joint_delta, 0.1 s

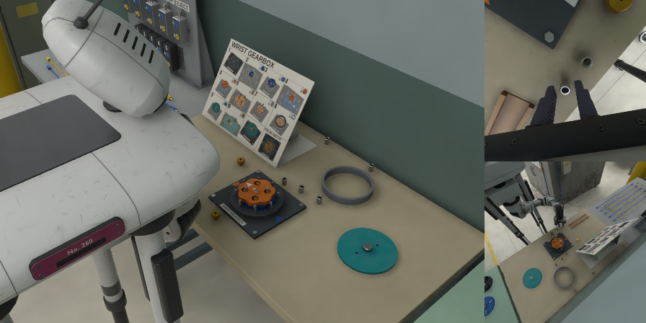R joints -118 66 80 138 100 114 31, 444 253 31, 0 0 -100, -73 -68 0, 29. Torso joints 626. Base. Camera -136 -699 998, 50 61 -62, 76 -65 -2

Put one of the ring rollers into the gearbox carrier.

R500500500500499500500471 B500500500
